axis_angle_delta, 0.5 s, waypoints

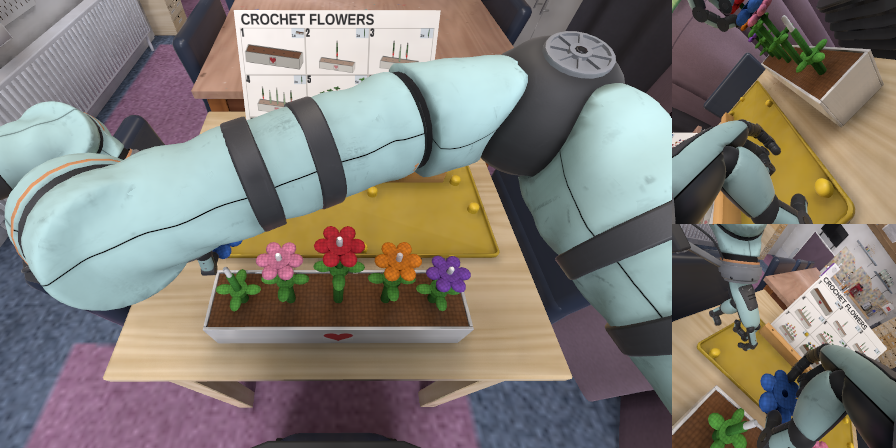R 407 144 929, 1 0 -100, 100 -2 1, 24, tips 13 15 90, 13 65 91, 5 38 54. L 513 247 817, 0 0 -100, 0 100 0, 33, tips 13 -8 92, 13 -70 92, 5 -36 62. Base. Head 0 40. Camera 206 2 1251, 58 0 -81, 0 -100 0

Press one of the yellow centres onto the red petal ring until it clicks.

right position: -1.9 0.0 -0.1; rotation: 0.01 0.43 0.90 1.6; gripper: 0.9; thumb: 0.0 0.3 -0.1; index: 0.0 -0.3 -0.1; middle: 0.0 0.0 0.0
left position: 0.0 0.0 0.0; gripper: 3.3; thumb: 0.0 0.0 -0.1; index: 0.0 0.0 0.0; middle: 0.0 0.0 0.0
